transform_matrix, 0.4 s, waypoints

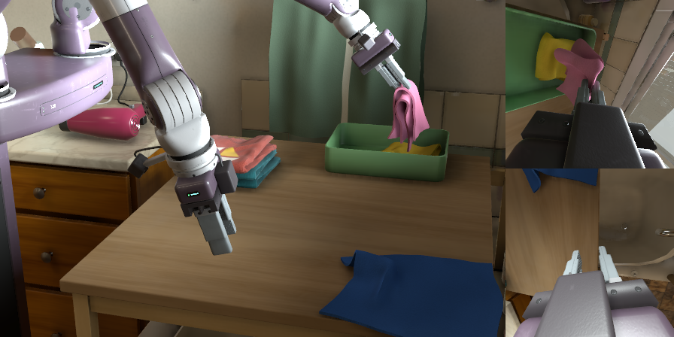R 533 -300 923, 21 23 -95, 17 -97 -20, 35. L 719 402 989, 65 0 -76, 76 0 65, 8. Base. Camera 850 -1221 1383, -26 90 -34, 96 28 -1
right matrix: 0.962 0.169 0.213 0.533 0.118 -0.965 0.234 -0.300 0.245 -0.200 -0.949 0.923; gripper: 0.035
left matrix: 0.000 0.763 0.646 0.719 1.000 0.002 -0.003 0.402 -0.004 0.646 -0.763 0.989; gripper: 0.008
base: 0.000 0.000 0.000

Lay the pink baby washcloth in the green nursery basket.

right matrix: 0.962 0.169 0.213 0.533 0.118 -0.965 0.235 -0.300 0.245 -0.201 -0.948 0.923
left matrix: -0.001 0.732 0.681 0.728 1.000 0.003 -0.002 0.406 -0.004 0.681 -0.732 0.962; gripper: 0.004
